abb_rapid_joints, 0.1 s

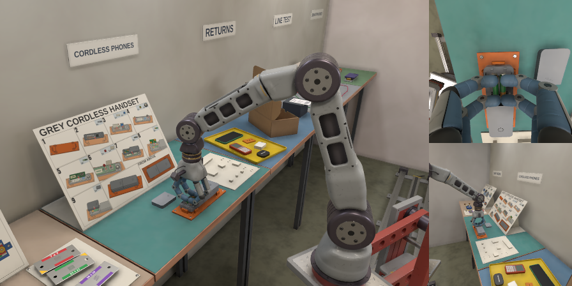R joints 46 14 110 0 55 18, 651 -343 829, 1 -1 -100, 45 -89 1, 2, tips 18 -11 127, 18 8 127, -18 8 127, -18 -8 126. Torso joints 178. Base. Camera 1078 524 1467, -46 -79 -41, -87 50 2
MoveAbsJ [45.8,14.3,110.3,0.0,54.9,17.6], vmax, fine, tool0;
g_MoveTo 2.4;
Set_thumb [18.4,-10.6,126.8];
Set_index [18.4,7.8,127.1];
Set_middle [-18.4,7.7,126.9];
Set_ring [-18.4,-7.7,126.4];
Set_torso [178.2];
Set_base [0.0,0.0,0.0];

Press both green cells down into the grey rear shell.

MoveAbsJ [45.7,15.4,111.2,-0.1,53.4,17.9], vmax, fine, tool0;
g_MoveTo 4.0;
Set_thumb [18.3,-11.5,130.3];
Set_index [18.4,8.1,129.8];
Set_middle [-18.4,8.1,130.4];
Set_ring [-18.4,-8.1,129.7];
